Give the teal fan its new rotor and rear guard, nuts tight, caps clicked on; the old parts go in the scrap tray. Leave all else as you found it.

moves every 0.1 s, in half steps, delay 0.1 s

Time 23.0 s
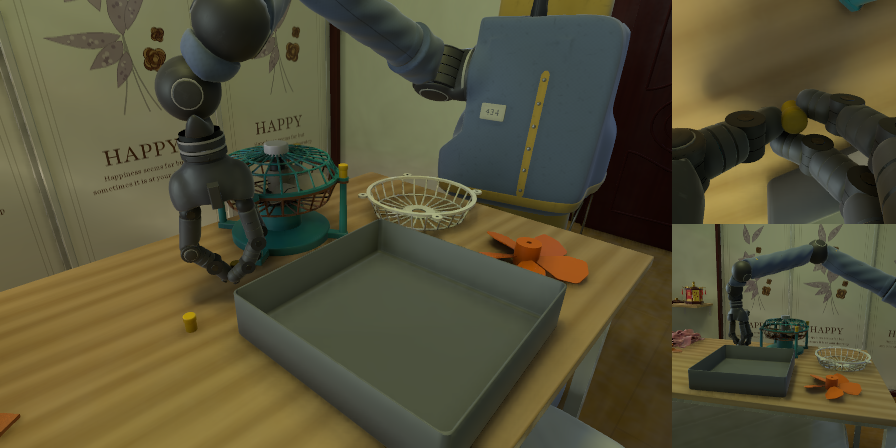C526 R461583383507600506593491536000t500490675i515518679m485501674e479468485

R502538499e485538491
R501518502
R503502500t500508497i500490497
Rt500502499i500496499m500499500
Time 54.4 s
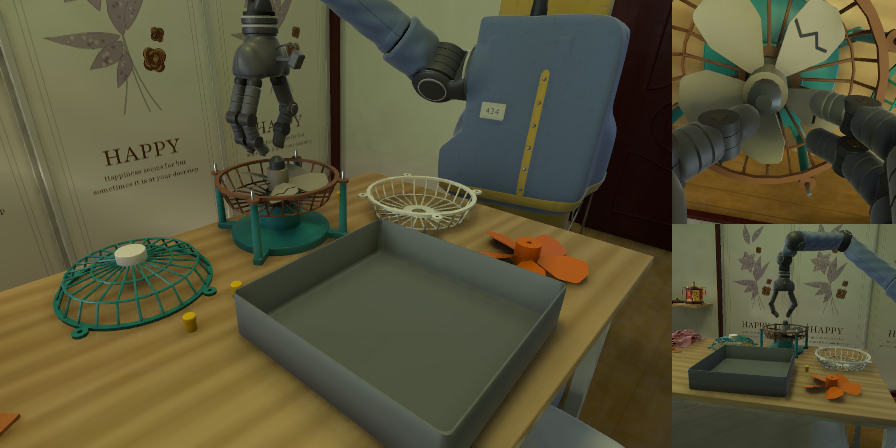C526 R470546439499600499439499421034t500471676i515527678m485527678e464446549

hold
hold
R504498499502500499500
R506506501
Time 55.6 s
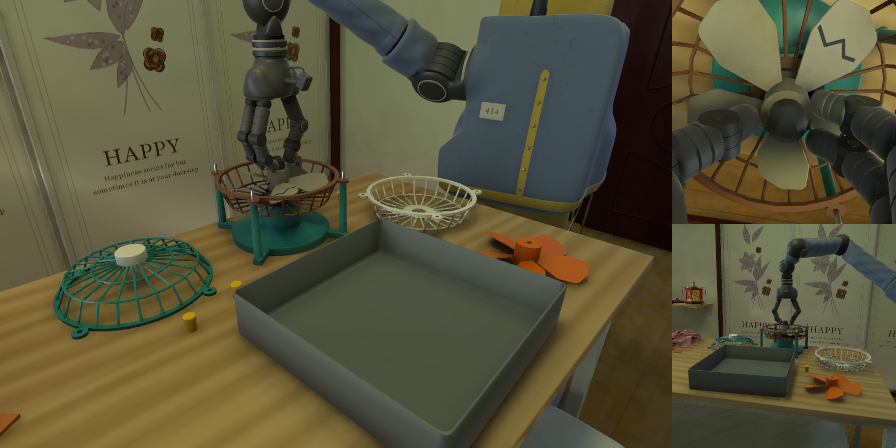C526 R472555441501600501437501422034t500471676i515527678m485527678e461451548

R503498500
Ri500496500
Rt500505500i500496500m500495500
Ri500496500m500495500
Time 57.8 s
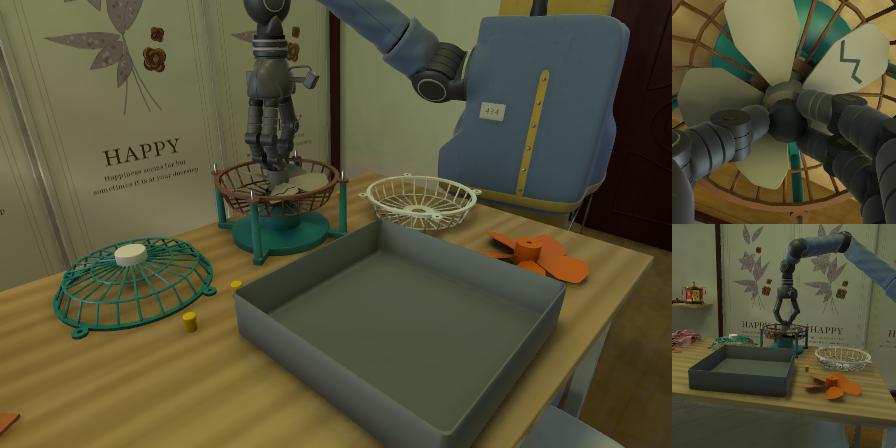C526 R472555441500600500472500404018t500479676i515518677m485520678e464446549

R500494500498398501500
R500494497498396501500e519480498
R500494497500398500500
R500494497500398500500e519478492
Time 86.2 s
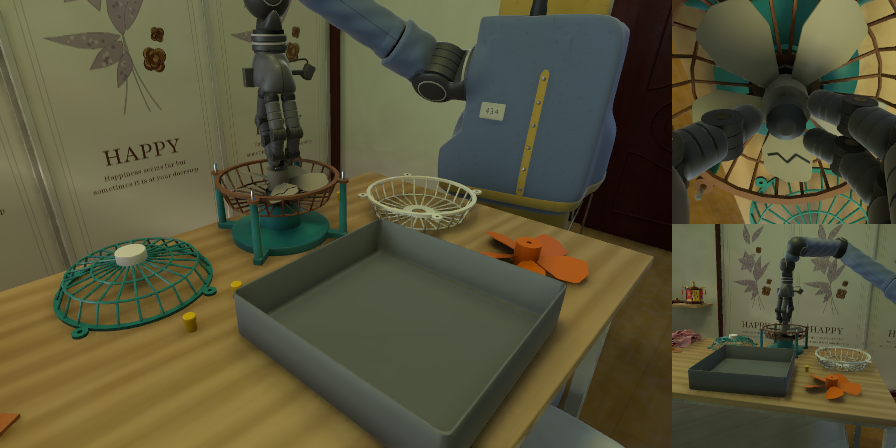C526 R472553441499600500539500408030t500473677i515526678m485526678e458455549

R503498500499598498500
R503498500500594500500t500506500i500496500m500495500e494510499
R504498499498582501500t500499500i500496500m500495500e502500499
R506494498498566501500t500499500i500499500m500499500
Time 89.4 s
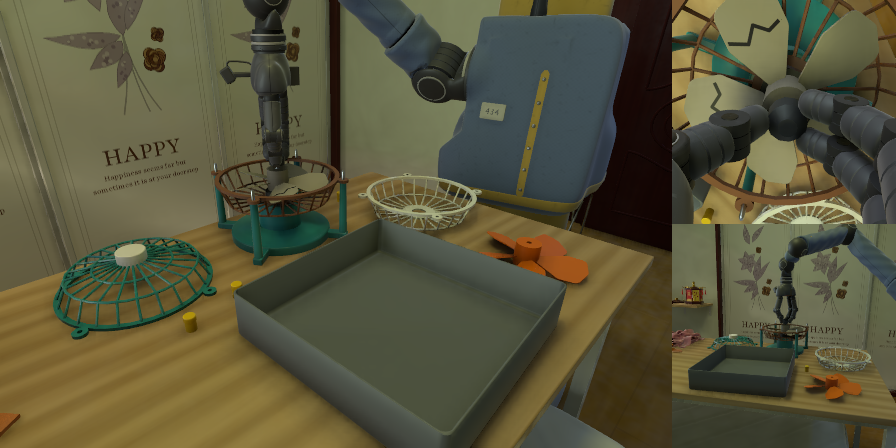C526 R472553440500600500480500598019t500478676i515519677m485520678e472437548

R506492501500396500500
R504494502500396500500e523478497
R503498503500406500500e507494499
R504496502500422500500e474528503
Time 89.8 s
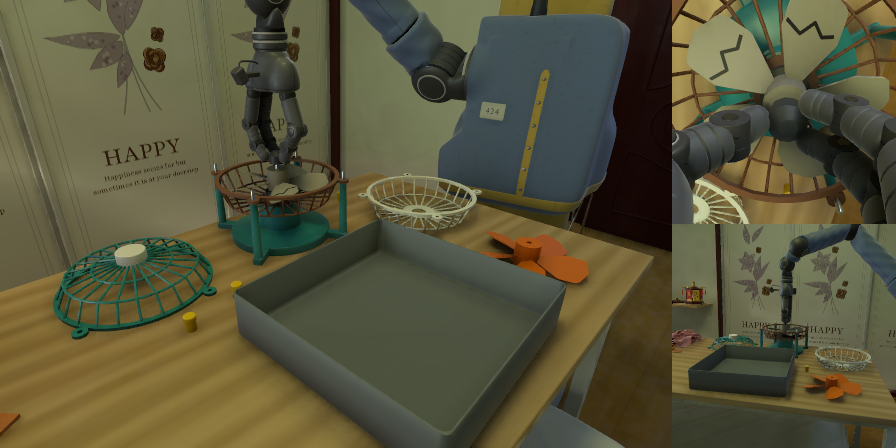C526 R472552440499600500419499559019t500479676i515519677m485520678e477432547

R501498502502448499500e460542504
R500498500502476499500
R503496500500494500500
hold
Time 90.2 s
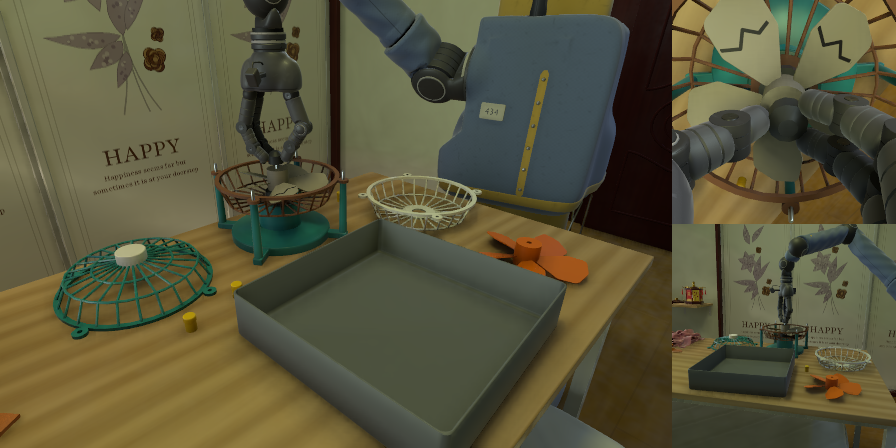C526 R472552440500600500405500531019t500479676i515519677m485520678e473436548

hold
R503498500
hold
R502500499
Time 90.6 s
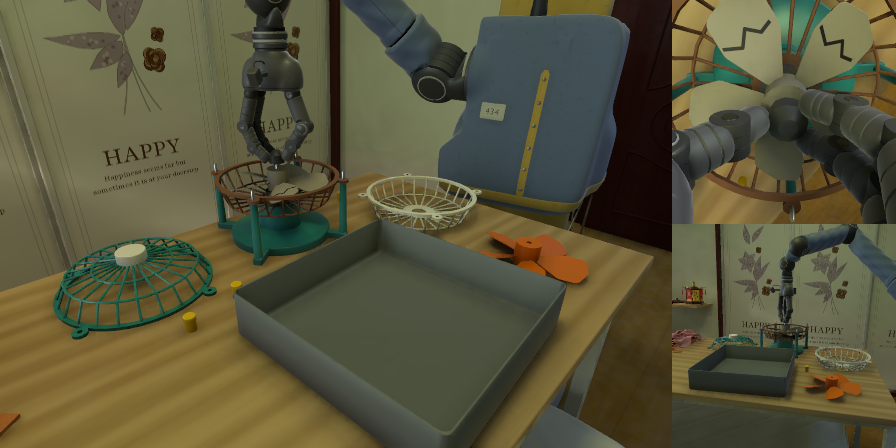C526 R472552441500600500405500531019t500479676i515519677m485520678e473436548

hold
hold
hold
R507478499e490510500
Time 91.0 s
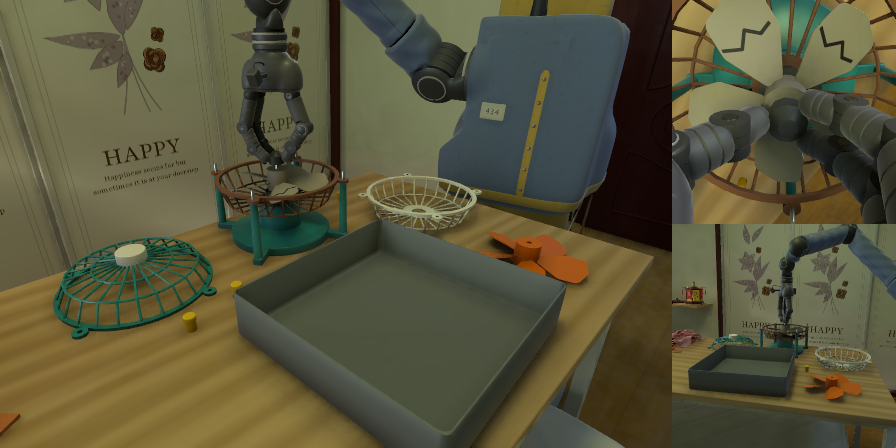C526 R472552440500600500405500531019t500479676i515519677m485520678e473436548

R516462497500502500500e486516501
R535466495500506500500e492510496
R555484492501508502500e502502486
R578498486501512502500e507498474
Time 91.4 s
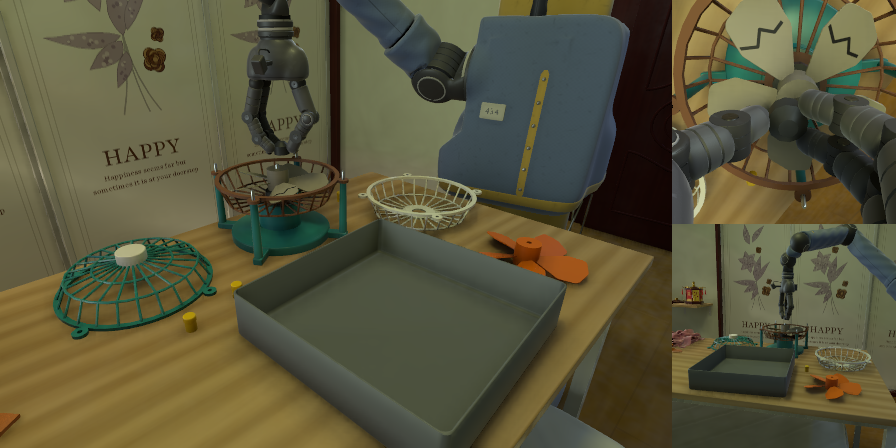C526 R476547440500600500406500534019t500479676i515519677m485520678e471438548

R596504482501516502500e508498465
R607508480501520502500e510498458
R613510481500520500500e514498453
R615510480500520500500e517498451
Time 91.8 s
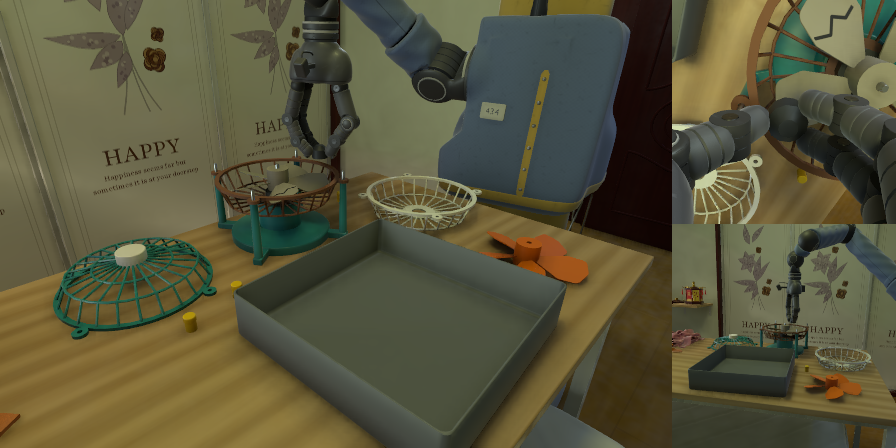C526 R496549436498600501411498545019t500479676i515519677m485520678e474436541

R615512480500518500500e517500445
R606526482500518500500e512508442
R594546483499516498500t500514495i500491497m500488496e507518438
R571568486499512498500
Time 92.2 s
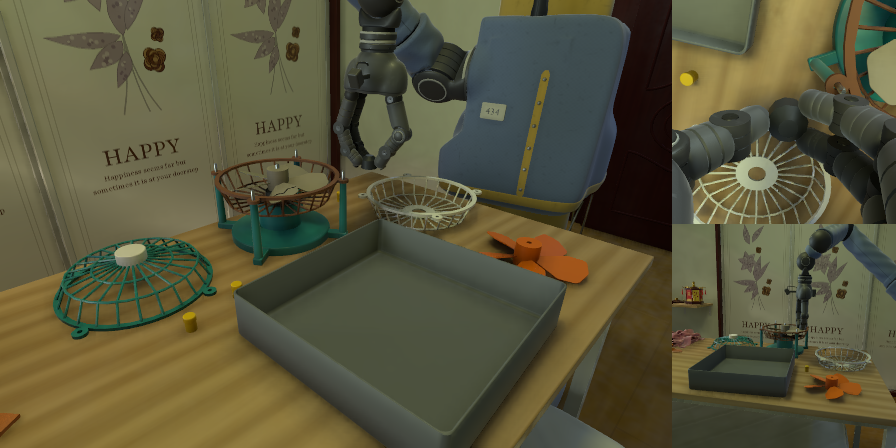C526 R518553431497600501417497556019t500479676i515519677m485520678e479435529

R549584491499508498500
R530594496
R517594499499502498500e478550454
R508588501e480548459
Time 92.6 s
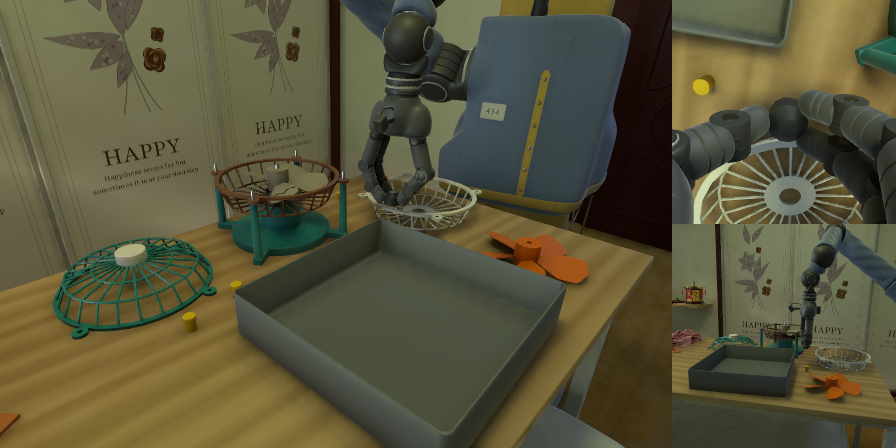C526 R527572429497600501420497560019t500479676i515519677m485520678e478442517

R504582502e482546465
R501566502
R503548500
R503524500
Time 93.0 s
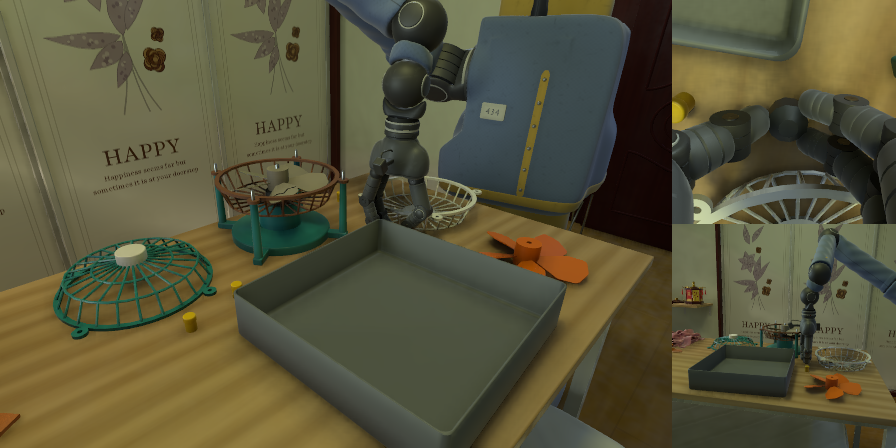C526 R528588429498600501420498560019t500479676i515519677m485520678e475451509

Rt500510497i500493498m500491497
R501500502500502500500t500503499i500498499m500497499
Rt500499500i500501500m500501500
Rt500498500i500502500m500502500
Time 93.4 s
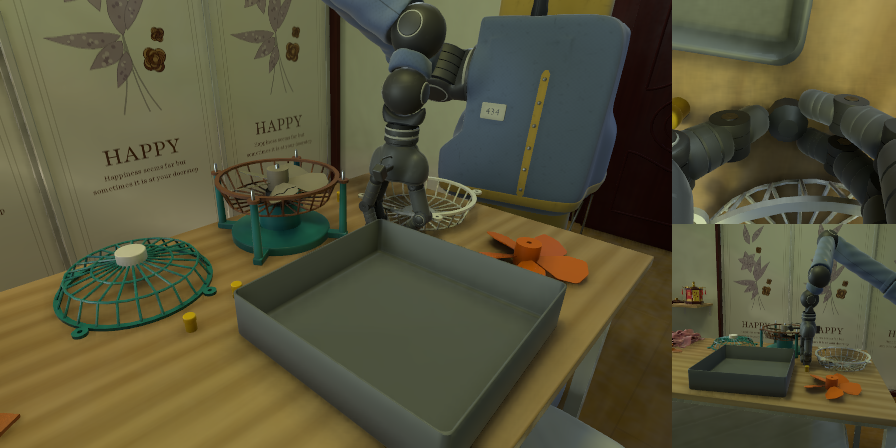C526 R528590429498600501421498561020t500478676i515520677m485521678e474453508

Rt500497500i500503500m500503500
Rt500496500i500504500m500504500
Rt500493500i500506500m500506500
Rt500492501i500506501
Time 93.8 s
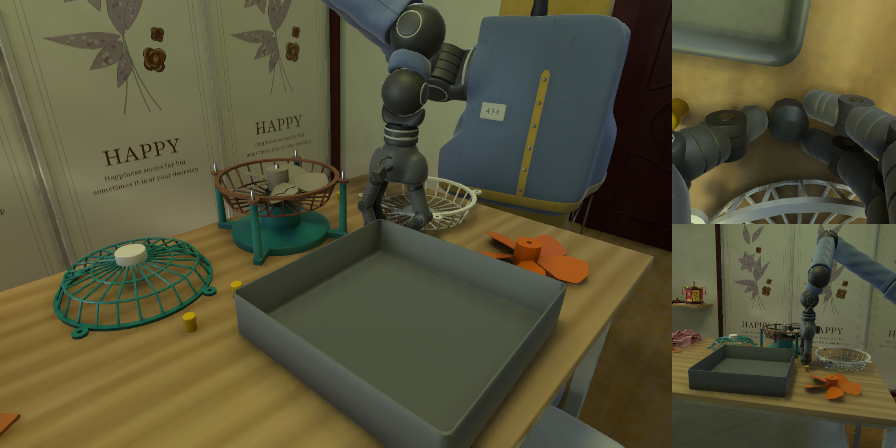C526 R528590429498600501421498561025t500476675i515523677m485525678e474453508

R503492500t500492501i500504500m500503500
R503470500t500493502i500502501
R503442500t500498501
R503420500t500502500
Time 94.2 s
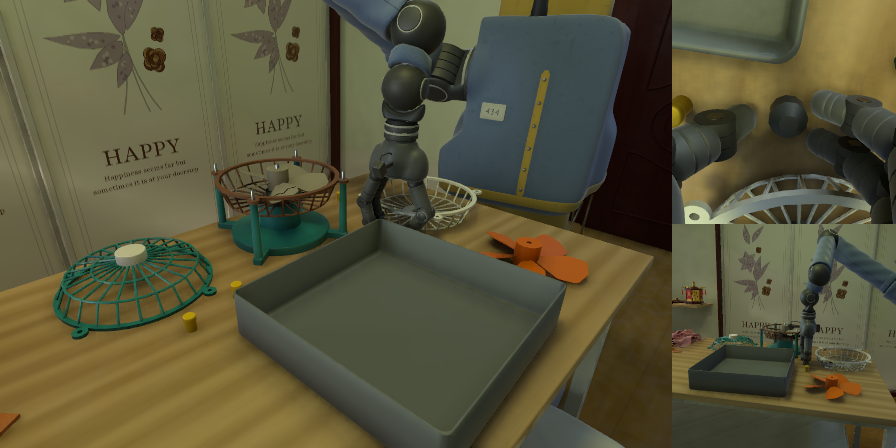C526 R528586429498600501421498561038t500467677i515528678m485528678e474452509

R503410500e518454535
R502408499e522452536
R500406500501502502500t500495500i500505500m500505500
R491406502501506502500t500489500i500511500m500511500
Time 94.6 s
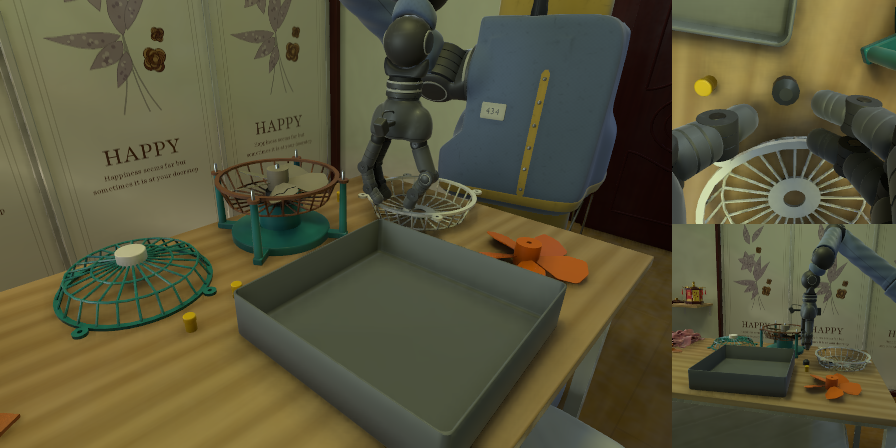C526 R528568429498600501421498561036t500470677i515529678m485528678e477442516

R481410502500512500500
R467432506500518500500
R453460509500526500500e492492538
R433482513500536500500
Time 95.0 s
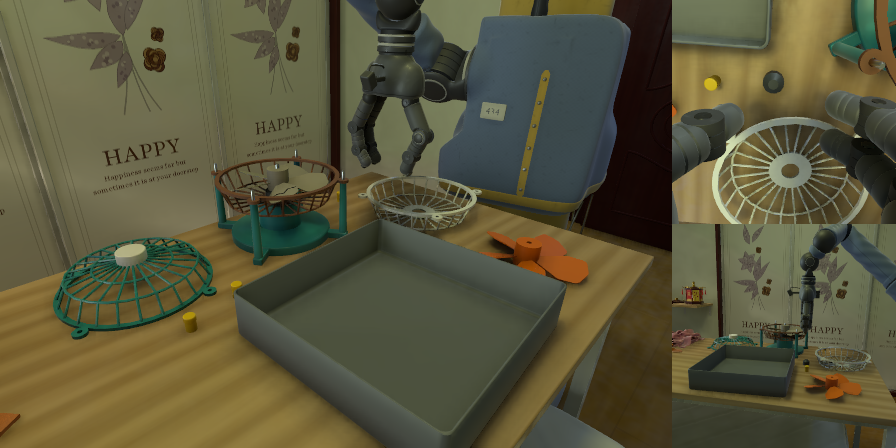C526 R522552431498600501427498569057t500459677i515539678m485539678e479436525

R416490516500548500500
R401494521500556500500
R391494521500560500500e462526549
R388494521498560501500e466524548
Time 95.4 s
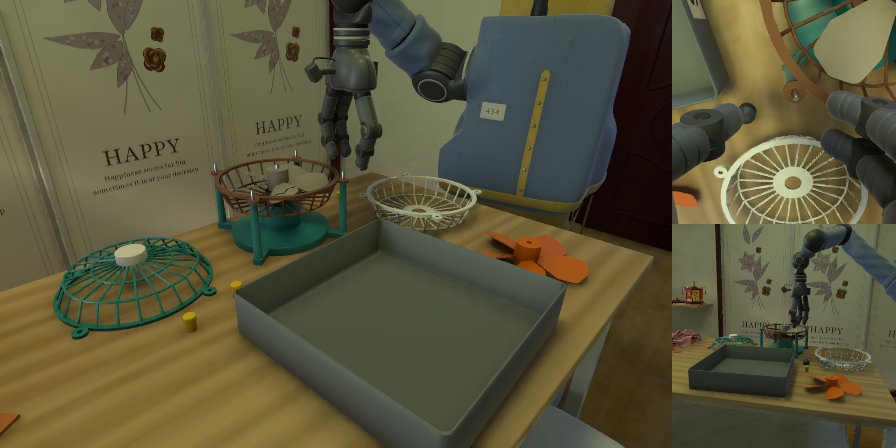C526 R504551434500600501456499590058t500459677i515539678m485539678e473439535

R391494521500560503500e468526543
R397496521500558503500e470528537
R407496518500552503500e475524530
R430498512500540503500e481520521
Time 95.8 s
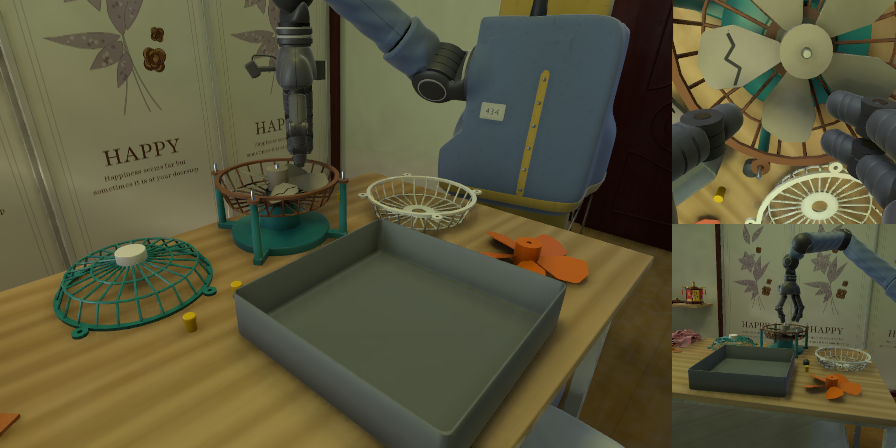C526 R481550439500600500497500600058t500459677i515539678m485539678e466445545

R455500508500526503500e488514510
R481502505500512503500
R496498501
hold
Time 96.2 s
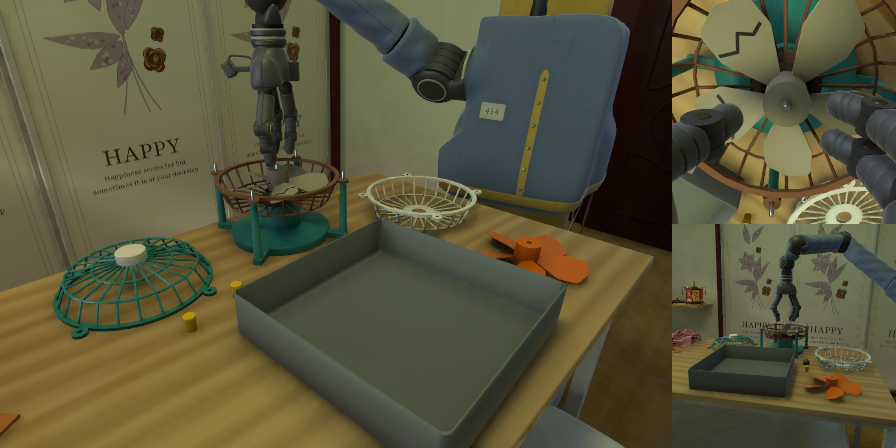C526 R472551440500600500514500599058t500459677i515539678m485539678e463447548

hold
R503498500500500500500
hold
R503508500
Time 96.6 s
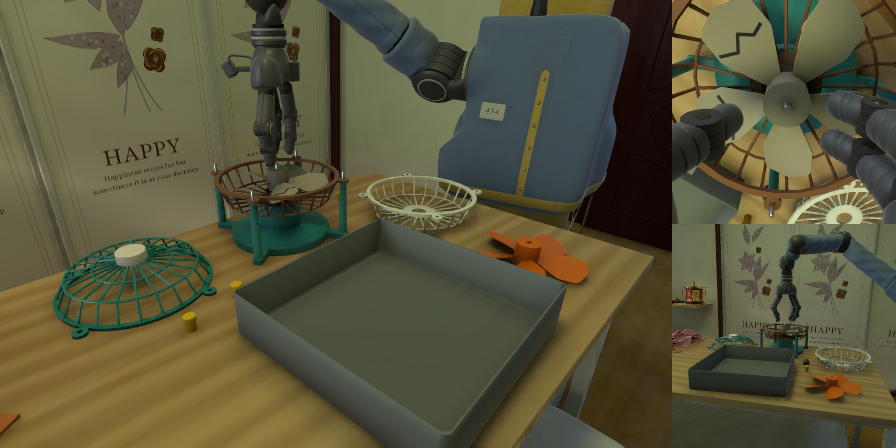C526 R472551440500600500514500599058t500459677i515539678m485539678e464447548

R503526500
R501538502
R503540503
R503526503
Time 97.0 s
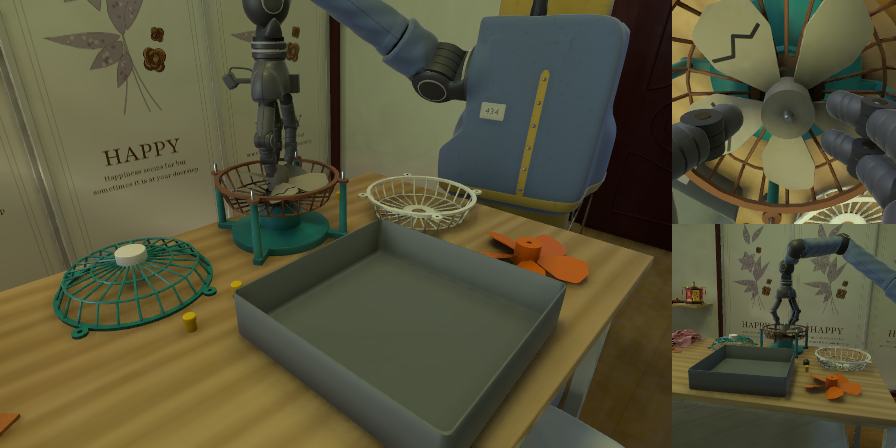C526 R472557440500600500513500599058t500459677i515539678m485539678e462450548

R504510502
hold
Rt500501500i500499500m500499500
Rt500505500i500494500m500495500
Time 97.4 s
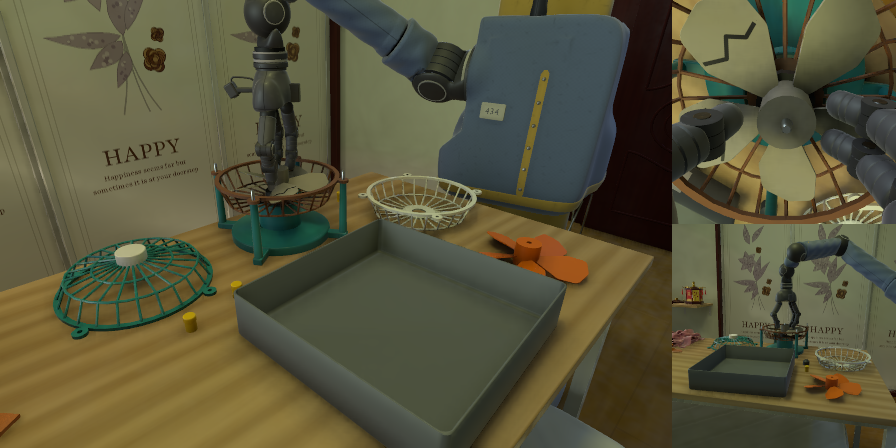C526 R472560440500600500513500599058t500459677i515539678m485539678e461452547

hold
Rt500505500i500494500m500495500
Rt500505500i500494500m500495500
R503496500t500505500i500494500m500495500
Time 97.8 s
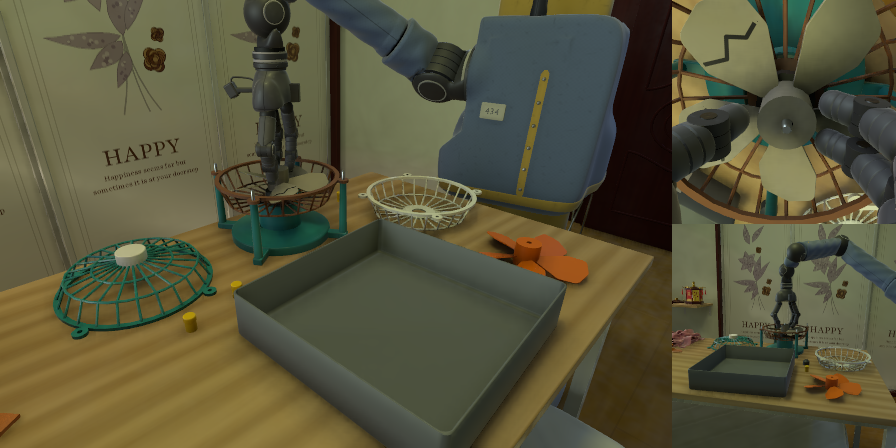C526 R472560440500600500513500599047t500464677i515533678m485534678e460452547

Rt500505500i500494500m500495500
Rt500505500i500494500m500495500
Rt500505500i500494500m500495500
Rt500505500i500499500m500495500
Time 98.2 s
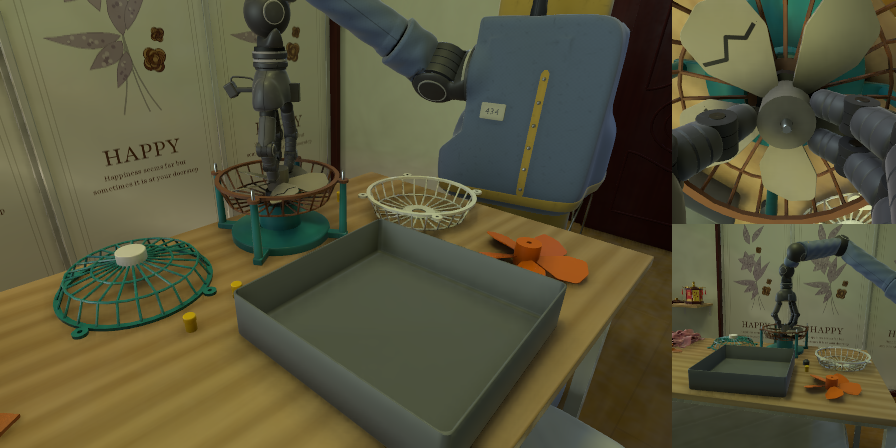C526 R472559440500600500513500599035t500470677i515527679m485528678e461452547

Rt500499500m500495500
Rt500502499i500497499m500499500
Rt500507498i500492498m500496499
Rt500513496i500489497m500494498
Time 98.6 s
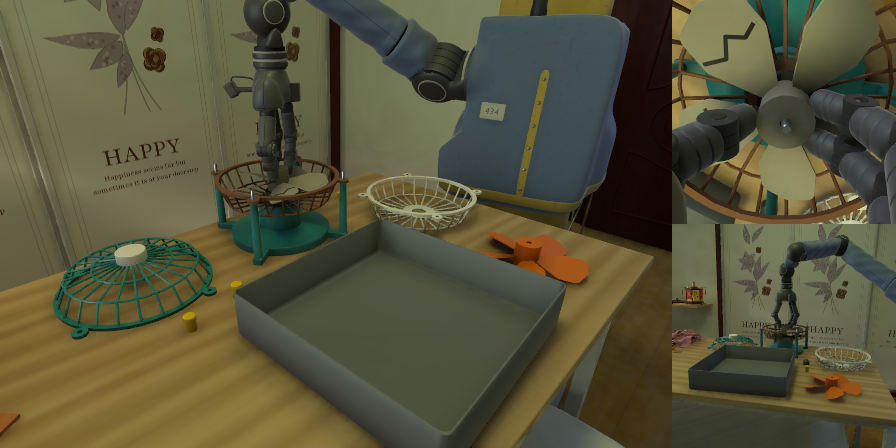C526 R472559440500600500513500599034t500470677i515527679m485526678e461452547

Rm500493497
hold
Rm500493498
hold
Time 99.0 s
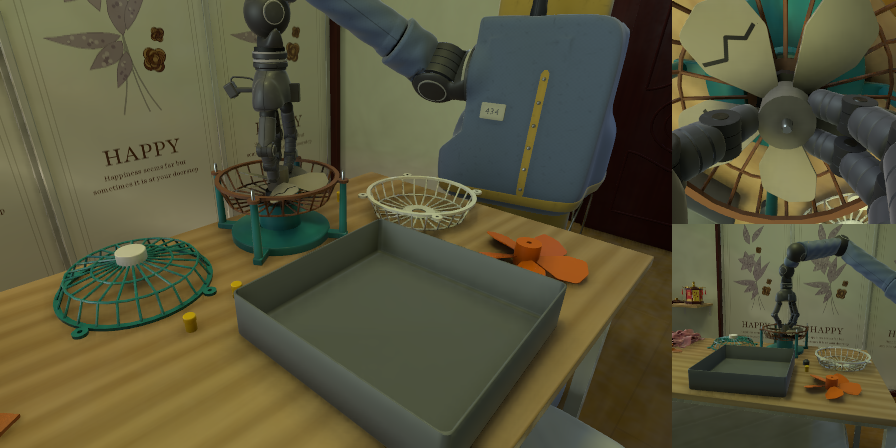C526 R472560440500600500513500599031t500472676i515526679m485525678e461452547

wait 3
R503496500
hold
R503494500
hold
hold
R503494500
R503476500
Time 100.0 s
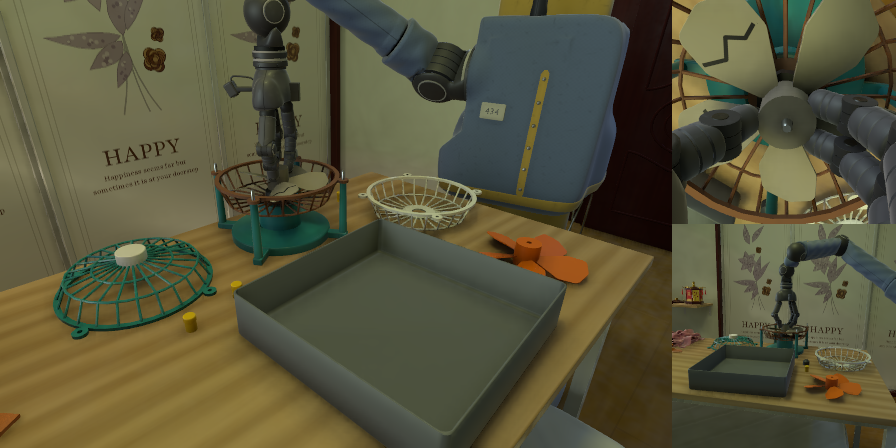C526 R472559440500600500513500599031t500472676i515526679m485525678e461452547

R503456500e512482506
R503442500e517474505
R504440499i500489497m500492498e515476503
R506444495500502500500t500513496i500488496m500491497e516480497
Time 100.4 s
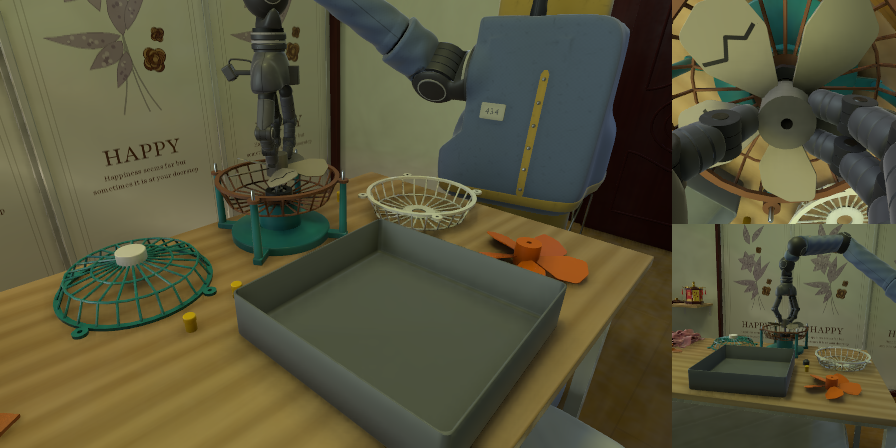C526 R472551440500600500513500599031t500472676i515526679m485525678e463448549

R511450488500506500500t500514496i500487496m500490497e517482489
R524466473502514499500t500515495i500486496e516486472
R537482457500522500500m500490497e526478453
R554498436500530500500e537474434
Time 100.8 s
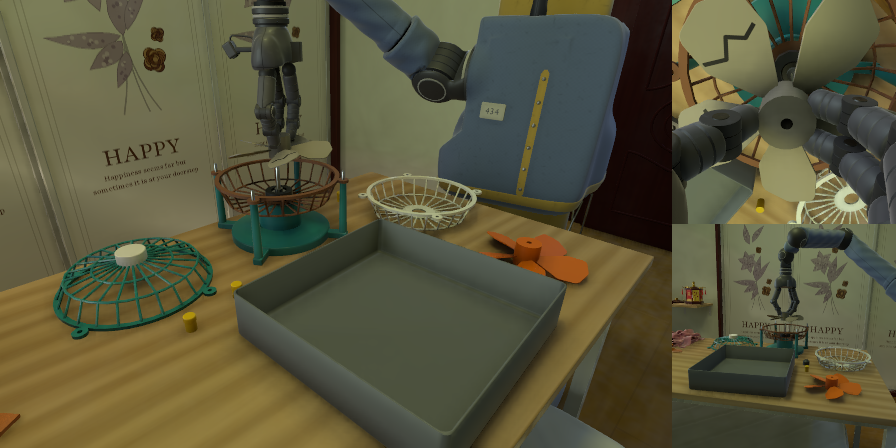C526 R475542436501600500520500598031t500472676i515526678m485525678e467443547

R567502423501538502500e535484418
R575506414500544500500e527502406
R575508409500546500500e524512406
R575506409498544501500e526516405
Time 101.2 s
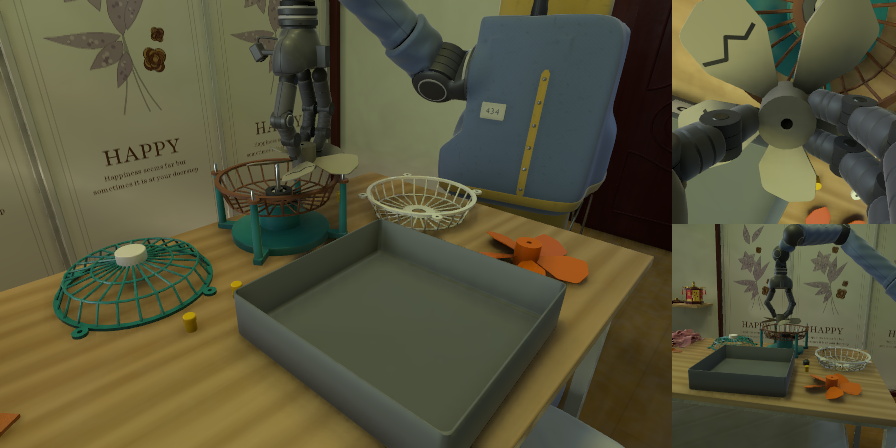C526 R488544420500600501547499588031t500472676i515526678m485525678e474439530

R577506410498544501500e529518405
R577512410497544500500e532522405
R575522411499544498500
R572536414499542498500
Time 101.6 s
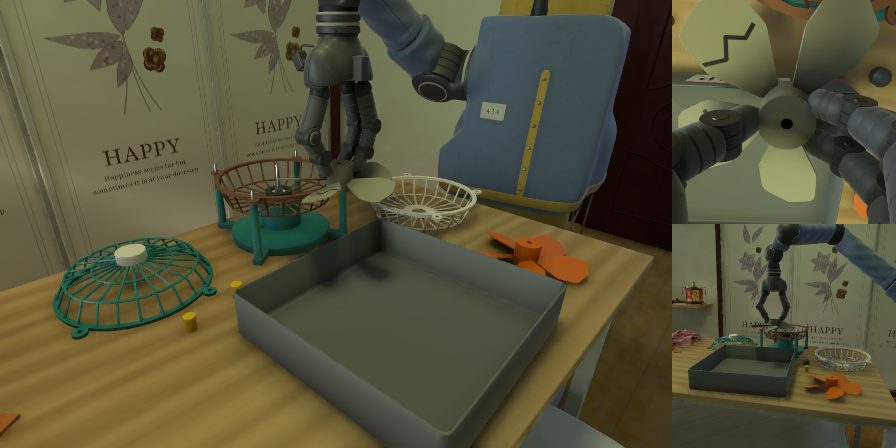C526 R503546401500600501572500569031t500472676i515526678m485525678e481442510

R569552419498540501500
R563564429498536501500
R555572438497532500500e518554424
R540580455497524500500
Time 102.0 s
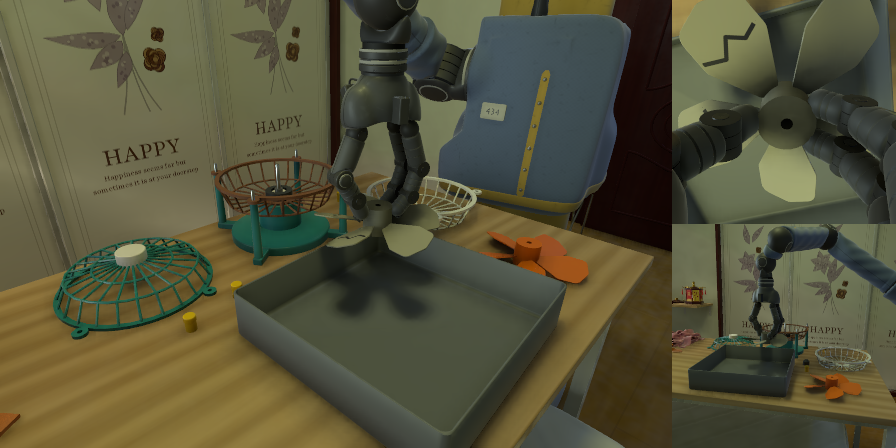C526 R517558384500600501589499546031t500472676i515526678m485525678e488451490

R526584474497514500500
R512578490
R503568497
R501554502500500500500
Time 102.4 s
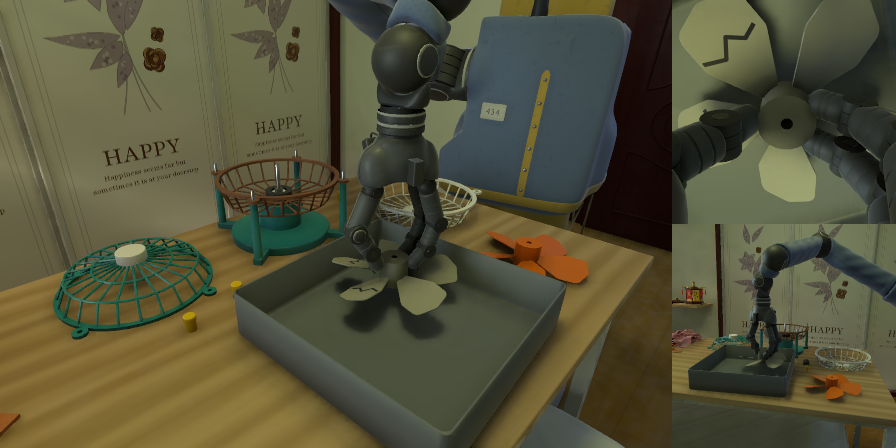C526 R521575379500600500593499538031t500472676i515526678m485525678e488461481

R503540503
R504520502
Rt500511497i500490497m500492498
Rt500504499i500496499m500497499
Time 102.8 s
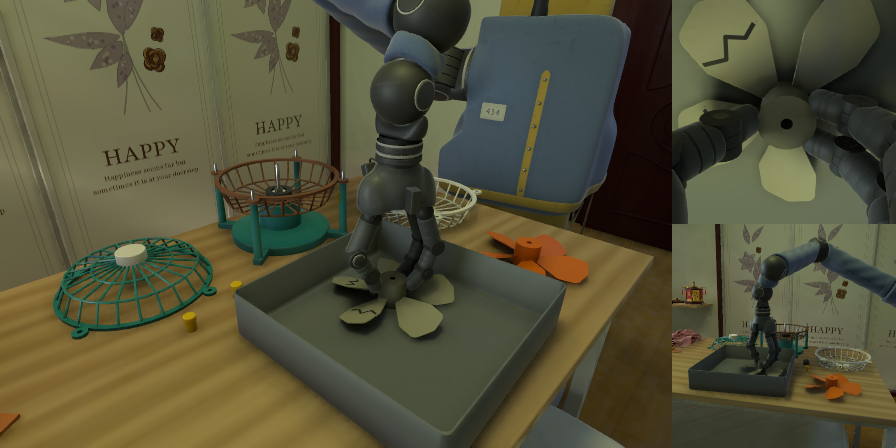C526 R521583379501600501593499538031t500472676i515526678m485525678e486467478

R501498502498502501500t500499500i500501500m500501500
Rt500498500i500502500m500502500
R502496499500500500500t500497500i500503500m500503500
Rt500496500i500504500m500504500
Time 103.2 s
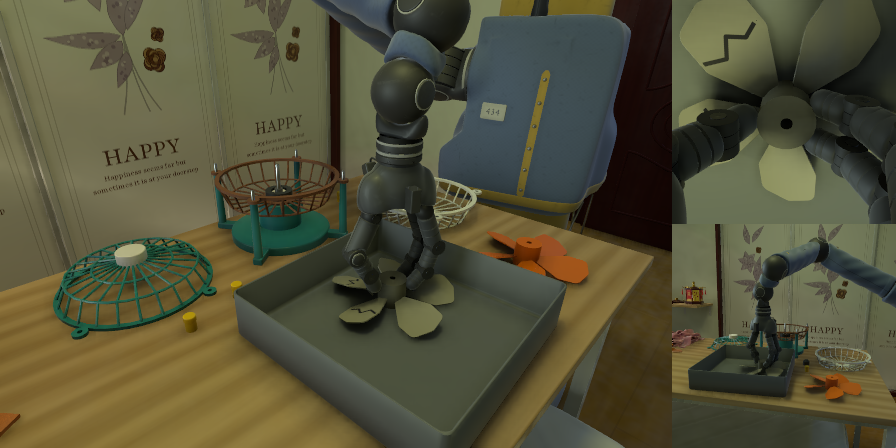C526 R521583379500600500593500537035t500470677i515528679m485527678e485467479

R503498500t500490500i500512500m500511500
Rt500492500i500510499
hold
Ri500502500
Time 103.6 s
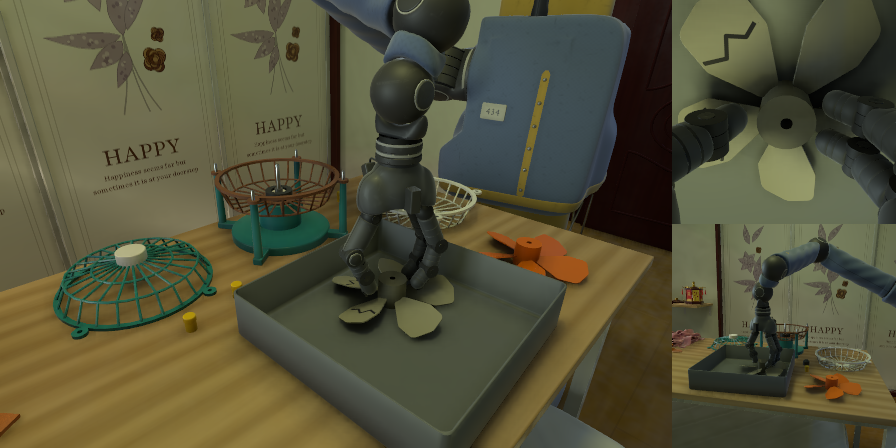C526 R521583379501600500593499537054t500461677i515538678m485536678e485467479

R501480502e506490501
R501454502500502500500t500499500m500501500e511474507
R494428512500512500500t500497500i500503500m500504500
R481416528500528500500e494460538
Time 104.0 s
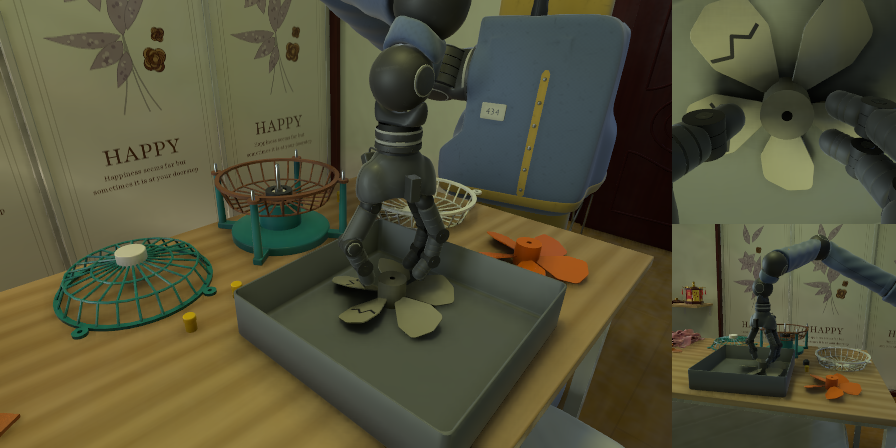C526 R521577379501600500593499536056t500460677i515539678m485538678e486464480

R463420550500548500500e489446560
R449430567501566502500m500501500e472456574
R440438579501576502500e468460585
R436444583500582500500e465466587
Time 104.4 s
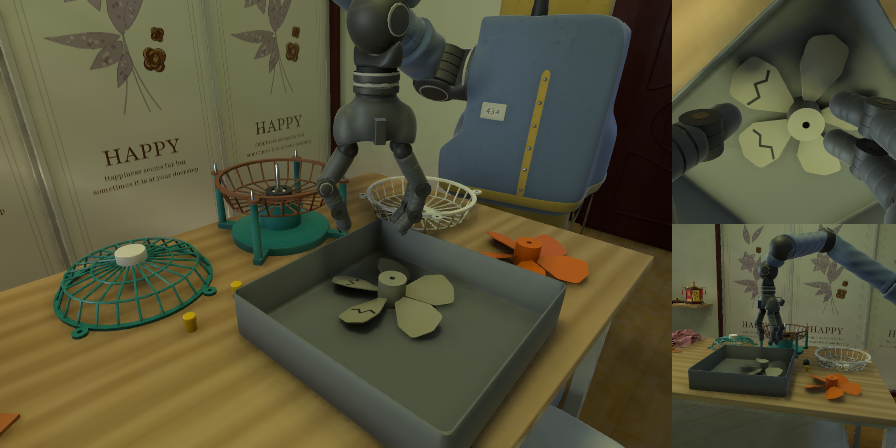C526 R512562390500600499600500499061t500458677i515542678m485541678e483454492

R434448584500584500500e466470592
R434456587501586502500e469472589
R433470589503590500500e462488587
R432480591503592500500e455502588
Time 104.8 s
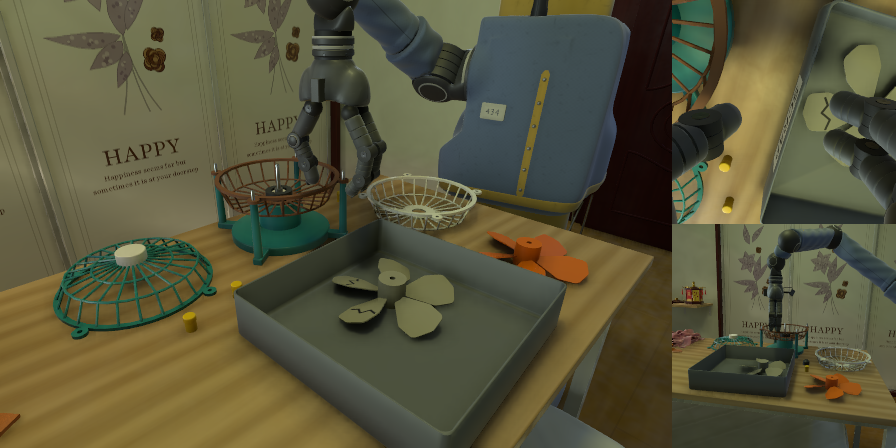C526 R498552408500600499581500442062t500458677i515542678m485541678e476447513

R427490592503592500500e466498592
R427492592501592502500e469500592
R433490589501590502500e462514590
R435494588501588502500e469510586
